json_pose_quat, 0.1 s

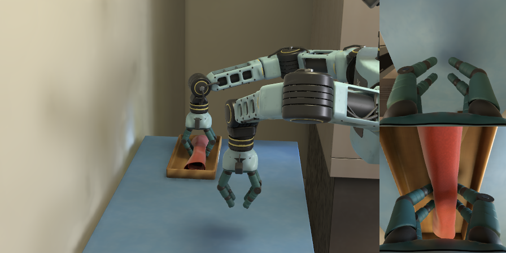R 560 -373 32, 1 0 -100, -100 0 -1, 32, tips 19 -22 130, 19 27 131, -19 28 131, -19 -21 131. L 405 152 105, 0 0 -100, 100 -1 0, 20, tips 18 18 131, 19 -18 131, -19 -18 131, -19 18 131. Base. Camera 363 1564 754, 11 -94 -31, -99 -12 0
{"right": {"position": [0.560, -0.373, 0.032], "rotation": [0.003, -0.709, 0.706, -0.003], "gripper": 0.032, "thumb": [0.019, -0.022, 0.130], "index": [0.019, 0.027, 0.131], "middle": [-0.019, 0.028, 0.131], "ring": [-0.019, -0.021, 0.131]}, "left": {"position": [0.405, 0.152, 0.105], "rotation": [0.001, -0.711, -0.703, 0.001], "gripper": 0.020, "thumb": [0.018, 0.018, 0.131], "index": [0.019, -0.018, 0.131], "middle": [-0.019, -0.018, 0.131], "ring": [-0.019, 0.018, 0.131]}, "base": [0.000, 0.000, 0.000]}

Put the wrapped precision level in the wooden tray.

{"right": {"position": [0.559, -0.372, 0.041], "rotation": [0.001, -0.709, 0.705, -0.002], "gripper": 0.018, "thumb": [0.019, -0.025, 0.130], "index": [0.019, 0.023, 0.130], "middle": [-0.019, 0.022, 0.130], "ring": [-0.019, -0.021, 0.130]}, "left": {"position": [0.405, 0.152, 0.106], "middle": [-0.019, -0.019, 0.131]}}
